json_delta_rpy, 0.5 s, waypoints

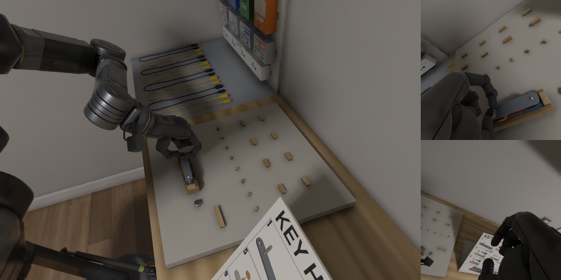R 298 46 563, 0 0 -100, 100 0 0, 11, tips 18 29 106, 17 65 108, 6 44 74, -10 40 66, -21 39 60. L 351 214 68, 0 0 -100, -90 -43 0, 0, tips 10 -37 106, 27 -56 108, 7 -45 70, -10 -42 62, -22 -41 56. Base. Camera 472 -204 533, -8 71 -70, 99 -1 -12

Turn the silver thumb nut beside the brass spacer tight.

{"right": {"position": {"x": 0.2, "y": 0.4, "z": 0.0}, "grip": 0.12, "thumb": {"thumb_x": 0.2, "thumb_y": -0.7, "thumb_z": 0.1}, "index": {"index_x": -0.2, "index_y": 0.1, "index_z": 0.0}, "middle": {"middle_x": -0.1, "middle_y": 0.1, "middle_z": 0.7}, "ring": {"ring_x": -0.1, "ring_y": 0.8, "ring_z": -0.4}, "little": {"little_x": 0.5, "little_y": -0.3, "little_z": -0.2}}, "left": {"position": {"x": -0.2, "y": 1.3, "z": -1.6}, "rotation": {"roll": 0.1, "pitch": 0.1, "yaw": 0.0}, "grip": 0.09, "thumb": {"thumb_x": 8.5, "thumb_y": 6.1, "thumb_z": -0.8}, "index": {"index_x": -7.1, "index_y": -7.9, "index_z": -0.7}, "middle": {"middle_x": 0.0, "middle_y": 0.0, "middle_z": -0.8}, "ring": {"ring_x": 0.0, "ring_y": 0.0, "ring_z": 0.2}, "little": {"little_x": 1.0, "little_y": -0.2, "little_z": -0.8}}, "base": {"forward": 0.0, "left": -0.1, "turn_left": 0.0}}
